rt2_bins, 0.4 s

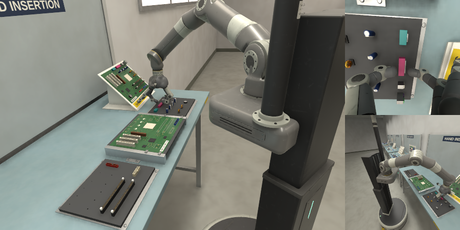R 727 -24 35, 2 1 -100, 83 56 2, 24, tips 0 -25 158, 30 125 157, 0 23 160, -30 124 157. Base. Camera -322 658 575, 72 -53 -45, -61 -79 -6

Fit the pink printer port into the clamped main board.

0 128 128 120 128 128 128 214 128 128 128 128 128 128 128 128 128 128 128 128 128 128 128
